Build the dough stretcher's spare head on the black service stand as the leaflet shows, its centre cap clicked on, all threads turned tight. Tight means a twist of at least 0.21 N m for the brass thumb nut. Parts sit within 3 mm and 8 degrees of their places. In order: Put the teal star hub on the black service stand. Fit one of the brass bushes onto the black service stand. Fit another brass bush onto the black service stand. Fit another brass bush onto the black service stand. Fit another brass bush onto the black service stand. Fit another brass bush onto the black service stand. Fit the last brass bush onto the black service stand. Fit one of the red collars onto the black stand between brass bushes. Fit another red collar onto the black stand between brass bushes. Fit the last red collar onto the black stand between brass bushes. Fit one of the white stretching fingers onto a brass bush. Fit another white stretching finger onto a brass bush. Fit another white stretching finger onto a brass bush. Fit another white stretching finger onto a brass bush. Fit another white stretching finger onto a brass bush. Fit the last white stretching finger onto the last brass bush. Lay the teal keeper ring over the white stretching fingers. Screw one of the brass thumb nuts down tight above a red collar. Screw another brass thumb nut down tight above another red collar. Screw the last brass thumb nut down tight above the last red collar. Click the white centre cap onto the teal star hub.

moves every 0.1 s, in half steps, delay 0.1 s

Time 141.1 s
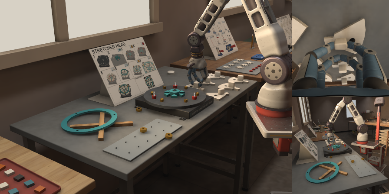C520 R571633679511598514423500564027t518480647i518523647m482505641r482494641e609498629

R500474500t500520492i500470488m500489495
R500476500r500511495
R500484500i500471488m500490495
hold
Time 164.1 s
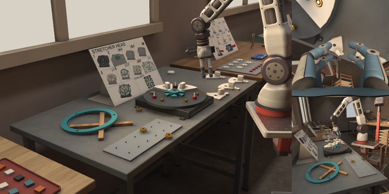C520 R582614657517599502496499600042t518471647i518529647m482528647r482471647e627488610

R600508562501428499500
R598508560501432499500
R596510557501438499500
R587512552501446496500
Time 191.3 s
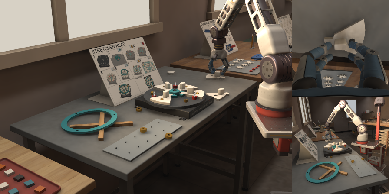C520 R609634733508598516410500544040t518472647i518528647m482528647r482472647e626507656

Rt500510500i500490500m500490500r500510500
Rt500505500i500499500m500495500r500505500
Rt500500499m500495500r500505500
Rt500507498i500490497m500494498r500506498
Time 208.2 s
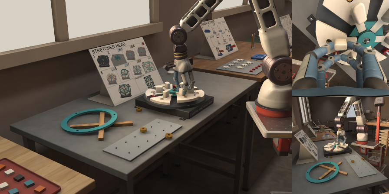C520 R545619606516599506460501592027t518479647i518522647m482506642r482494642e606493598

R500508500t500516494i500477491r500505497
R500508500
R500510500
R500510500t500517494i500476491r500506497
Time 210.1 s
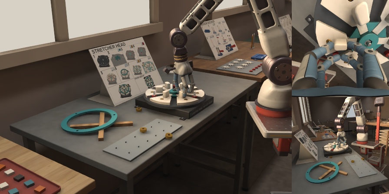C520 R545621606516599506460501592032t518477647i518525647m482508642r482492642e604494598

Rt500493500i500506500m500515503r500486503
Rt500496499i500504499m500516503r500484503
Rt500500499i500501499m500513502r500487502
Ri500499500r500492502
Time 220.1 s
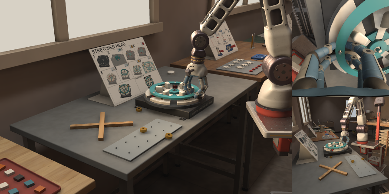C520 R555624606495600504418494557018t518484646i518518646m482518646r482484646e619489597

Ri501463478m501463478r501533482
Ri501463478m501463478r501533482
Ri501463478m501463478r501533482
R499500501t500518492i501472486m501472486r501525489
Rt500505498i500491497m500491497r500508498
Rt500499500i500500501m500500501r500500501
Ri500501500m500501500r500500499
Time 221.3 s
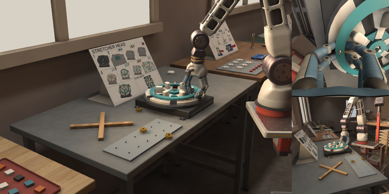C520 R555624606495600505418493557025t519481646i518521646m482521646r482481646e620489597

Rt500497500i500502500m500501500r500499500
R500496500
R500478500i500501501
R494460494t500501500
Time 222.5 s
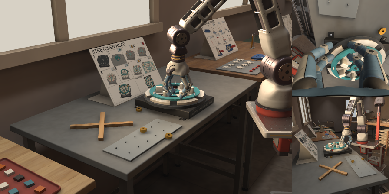C520 R531616582502599512412496548035t519474646i518525646m482525646r482474646e603494588

R413520414507486493500
R415520416507486493500
R419520420506488494500
R426522427506490494500
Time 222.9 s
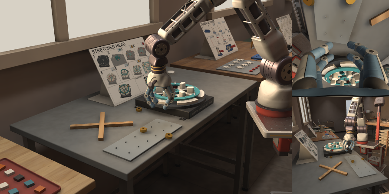C520 R510621561507598520407499537035t519474646i518526646m482525646r482474646e580510573

R438522440506494497500
R452522454503496500500
R471522473500496500500
R485520484500498500500
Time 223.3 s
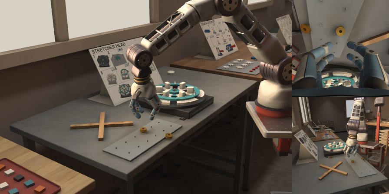C520 R498626549508597523406500533035t519474646i518526646m482525646r482474646e571521566

R494512494
hold
hold
hold
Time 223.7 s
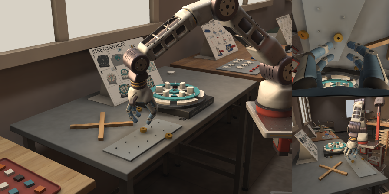C520 R497628547508597523406500533035t519474646i518526646m482525646r482474646e570522565

R504512496
R507526493
R504532493500498500500
R503530497
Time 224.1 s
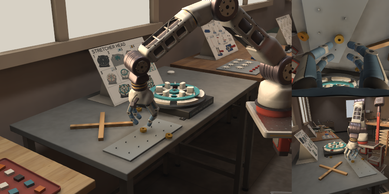C520 R498632547508597523406500533035t519474646i518526646m482525646r482474646e569524564

R500524500
R500516500
R500508500
hold
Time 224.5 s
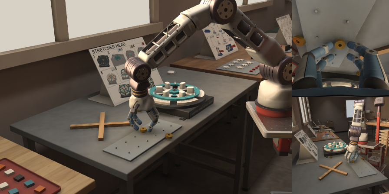C520 R498637546508597523405500532035t519474646i518526646m482525646r482474646e568525563

Rt500501500i500499500
Rt500505500i500495500m500496500r500504500
Rm500492500r500507500
Rt500504500i500496500m500495500r500509500
Rt500504500i500496500m500496500r500504500
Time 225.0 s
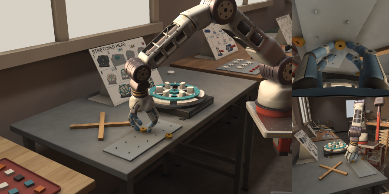C520 R498637546508597523405500532027t519479646i518521646m482521646r482479646e568525563

Rt500504500i500496500m500496500r500504500
Rt500502499i500497499m500497499
Rt500508496i500487495m500489496r500511496
R500502500t500515494i500478491m500482492r500519492
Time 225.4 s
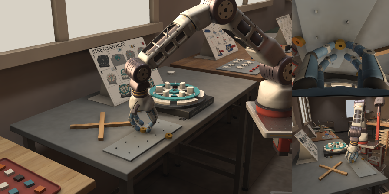C520 R498637546508597523405500532025t519480647i518520647m482517646r482483646e568525563

Rt500517494i500476490m500481492r500520491
R500500500t500517494i500476490
R500494500t500517493i500476490r500511495
R500490500
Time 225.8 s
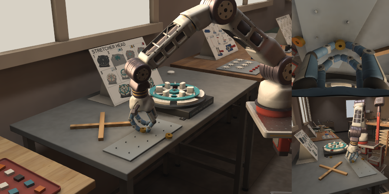C520 R498637546508597523405500532022t519482646i518519646m482506642r482495641e568525563

R500482500
R500478500
R500474500
R500478500
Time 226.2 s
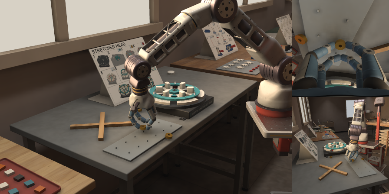C520 R498633546508597523405500532022t519482646i518519646m482506642r482495642e569523564

R500486500
hold
hold
hold
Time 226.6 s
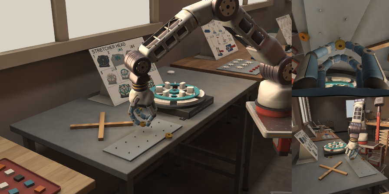C520 R498630546508597523405500532022t519482646i518519646m482506642r482495642e570523564

R501490513500498500500
R504478530500492500500
R508470557500478500500
R513468579500462500500
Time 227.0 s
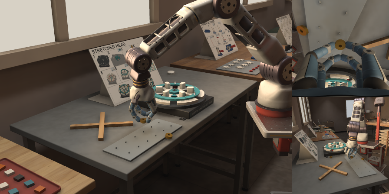C520 R499626553506597524403500524022t519482646i518519646m482506642r482495642e573518568

R516468596500450500500
R516468605500442500500
R516468608500436500500
R516468608501434501500
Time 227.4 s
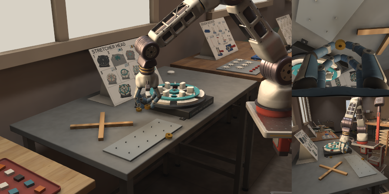C520 R502619575496597524402500482021t519482646i518519646m482506642r482495642e582507580

R516468608503434500500
R515468606501434499500
R515472601501442499500
R515476592501452501500
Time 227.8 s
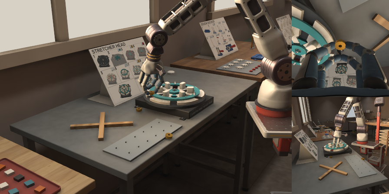C520 R504613599486597519421501438021t519482646i518519646m482506642r482495642e593499592

R513482576501462501500
R509488561501472499500
R504498541501484499500
R501506524
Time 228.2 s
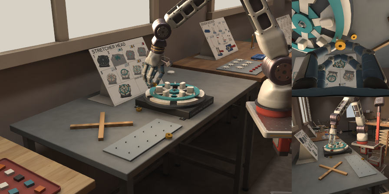C520 R506610612482597516436501423021t519482646i518519646m482506642r482495642e597497598

R501506510501498501500
hold
hold
hold
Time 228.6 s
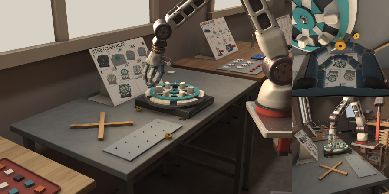C520 R506611614481597516437501422021t519482646i518519646m482506642r482495642e597497598

R500502500
R499506501500500497500
R499508501
R500510500
R500510500
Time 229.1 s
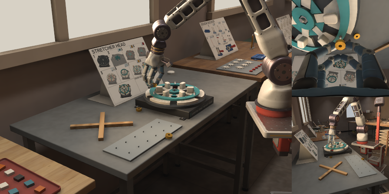C520 R506612614482597516437501422021t519482646i518519646m482506642r482495642e596498598

R500510500
R500510500
R500510500
R500510500
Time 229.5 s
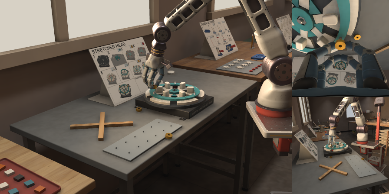C520 R506614614482597516437502422021t519482646i518519646m482506642r482495642e595498598

R500508500
R500510500
R500510500
R500508500
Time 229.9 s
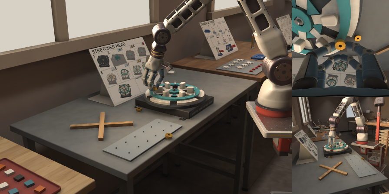C520 R506617614482597516437502422021t519482646i518519646m482506642r482495642e593499599

R500508500
R500510500
R500510500
R500508500
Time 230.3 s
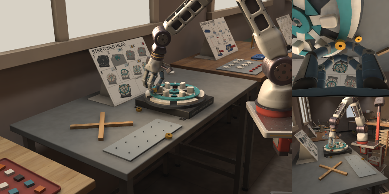C520 R506619614482597516437501422021t519482646i518519646m482506642r482495642e592499599

R500506500
hold
R500500500
hold
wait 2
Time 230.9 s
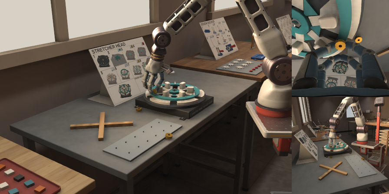C520 R506619614482597516437501422021t519482646i518519646m482506642r482495642e592500599

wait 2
R503500503500520500500t500520492i500471487m500485493r500515492
R504500504500542500500t500525488i500464481m500478487r500521487
R507502504499570499500t500525487i500463480r500522486
R510502504499592499500t500525487m500478486
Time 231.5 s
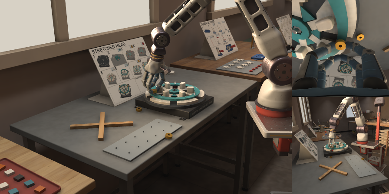C520 R507619614488597520416501445021t518482646i518519646m482505642r482495642e590501598

R511500503501606499500
R514500500501612499500t500525488
R514500497500614500500m500478487
R513500496500614500500
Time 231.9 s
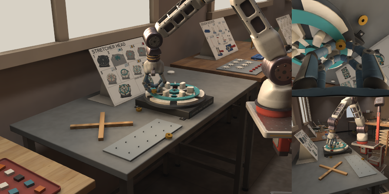C520 R510619615507597523403501524021t518483646i518519646m482505641r482495641e584504598

R510500493499614499500
R510500490499614499500
R507500487500614500500
R504500487500614500500
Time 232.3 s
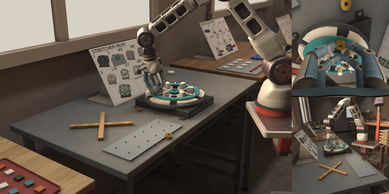C520 R513620613522597510456501590021t518483646i518519646m482505641r482495642e579508600

R502500487499614499500
R499500487499614499500
R496500487500614500500
R493500487500614500500
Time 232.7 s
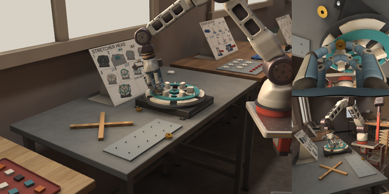C520 R513620609522597490540500592021t518483646i518519646m482505641r482495642e579509604

R490500490499614501500
R489500491499614501500t500524489i500464482m500480488r500521488
R487500496500614500500t500519492i500469486m500485492r500516492
R486500497499612499500t500517493i500473488m500488494r500513494
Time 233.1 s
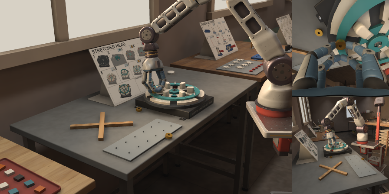C520 R510620607507597477596500529021t518483646i518519646m482505642r482495642e584506607

R490498498499588501500t500515494i500475490m500491496r500510495
R494500500499556501500t500514495i500478491m500492497r500508496
R497500500500528500500t500513495i500479492m500494497r500507497
R497500500t500512495i499481493m500495497r500505497
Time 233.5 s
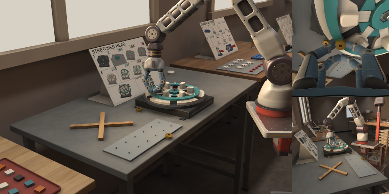C520 R508620607495597476599501483022t518482646i518519646m482506642r482495642e587503607

Rt500511496i499482494m500496498r500504498
Ri499483494m500497498
Rt500509497i499485495m500497499r500503499
Rt500504499i500494499m500499500r500501500
Rt500499500i500499500m500499500r500500499
R500500500500500500500i500501500m500500499r500499500
Rm500501500
R500502500t500499500r500499500
Rt500498499i500502499m500502500r500498500
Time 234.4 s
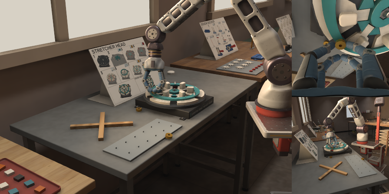C520 R508620607495597477598500481026t518480647i518522647m482508642r482493643e587503607

Rt500495499i500505499m500508501r500492501
Rt500496500i500505500m500512503r500488503
Rt500498500i500502500m500512503r500488503
R500500500500498500500t500500501i500499501r500491503
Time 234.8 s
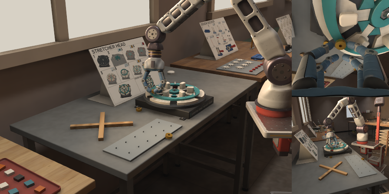C520 R508620607495597477598500481035t518476646i518526646m482517644r482484644e587503607

R503494500500484500500i500498500m500505501
R506486500501464499500m500503501
R510482502500434497500i500499500r500498500
R510482502499406499500r500499500
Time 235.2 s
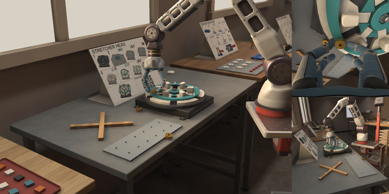C520 R509618607500597477600500501033t518476647i518524646m482523646r482477647e586504607

R510484504500392500500
R511488506500388500500
R510496507500388500500
R507498510500388500500
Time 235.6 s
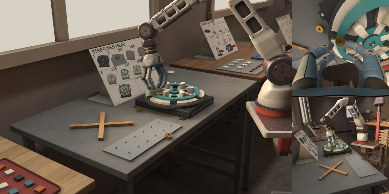C520 R512615609518597484568500573032t518476647i518524647m482523646r482476647e582507605

R504500510500388500500
R503502511500390500500
R500500511501390501500
R497500511501388501500
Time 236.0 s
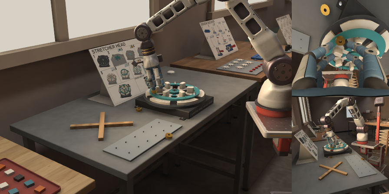C520 R513615612525597502491500600032t518476647i518524647m482523646r482476647e581507601

R494500511500388500500
R493500510500388500500
R490498507501388501500
R490500504501388501500
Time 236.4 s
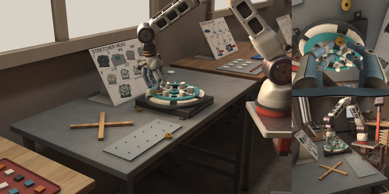C520 R511615614515597519419501558032t518476647i518524647m482523646r482476647e585504598

R490502504500390500500
R490500501500390500500
R489500497501390501500
R489498497501392501500
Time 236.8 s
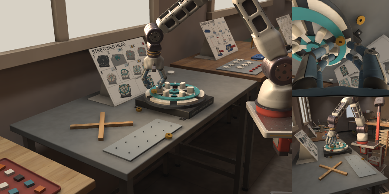C520 R508615615495597524402501478032t518476647i518524647m482523646r482476647e591500597

R490498496500398500500
R493500493500406500500
R494500491500412500500
R496500493500414500500
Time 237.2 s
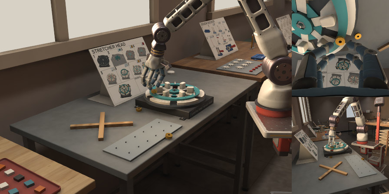C520 R506615613481597514444501417032t518476647i518524647m482523646r482476647e595498599

R496500493500416500500
R497502491500416500500
R500506492500416500500
R503510492500416500500
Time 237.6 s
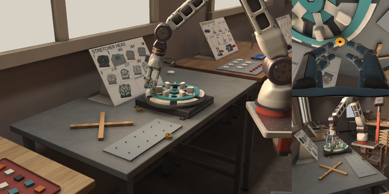C520 R505615611477597499504500400032t518476647i518524647m482523646r482476647e596498602

R503514492499414501500
R503516492499410501500
R504514493501418501500
R504510496501438501500
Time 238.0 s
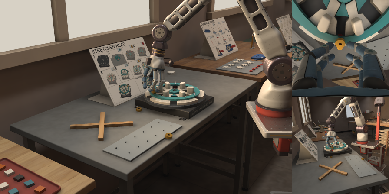C520 R506618609482597485564500423032t518476647i518524647m482523646r482476647e592500605

R503508497500462500500t500504500i500497500m500497500r500503500
Rt500505500i500495500m500496500r500505500
Rt500505500i500495500m500495500r500505500
R500500500500500500500t500505500i500495500m500495500r500505500
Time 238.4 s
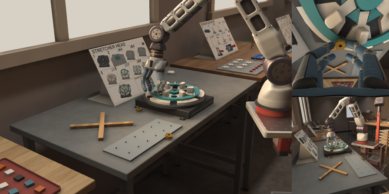C520 R507619608486597481580500440026t518480647i518521647m482521646r482480647e591501606

Rt500504499i500494499m500496499r500505499
Rt500513494i500481492m500484493r500517493
Rt500521490i500470485m500474487r500526486
Rt500518492i500474488m500481491r500519491
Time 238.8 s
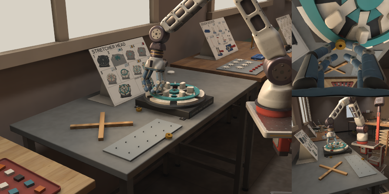C520 R507619608486597481580500440022t518482646i518520646m482509643r482492643e590501606

Rt500516493i500477490m500492496r500508496
Rt500515494i500478491m500494497r500507497
Rt500514495i500479492m500495498r500506498
R500498500500508500500t500520491i500471486m500487493r500513493
R499498501500526500500t500525487i500464480m500479488r500521487
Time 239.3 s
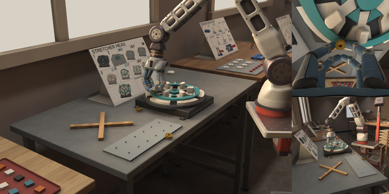C520 R507619608485597481578500438021t518482646i518519646m482506641r482495641e591501606

R497500503500548500500t500526487i500464480
R496500507500572500500t500528486i500462479m500477487r500522487
R497498508500584500500
R497498508500586500500
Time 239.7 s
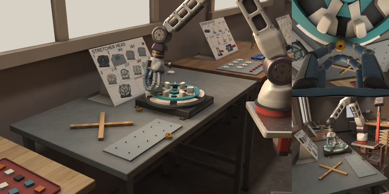C520 R506620609479597489547500412021t518483646i518519646m482505641r482495641e592500604

R498500510499586499500
R500500508499584499500
R501498507500584500500
R503498509500584500500
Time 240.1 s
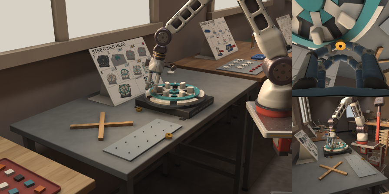C520 R505620612477597505478500403021t518483646i518519646m482505641r482495641e594499601

R504500507500584500500
R504500507500588500500
R507500507500592500500
R508500506499598499500
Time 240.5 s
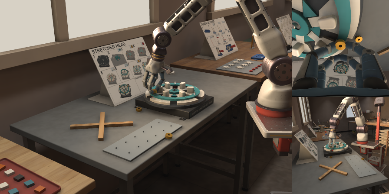C520 R507620614485597519423500437021t518483646i518519646m482505641r482495641e591500598

R510500504499604499500
R510500502500608500500
R511500500500612500500
R510500499500612500500
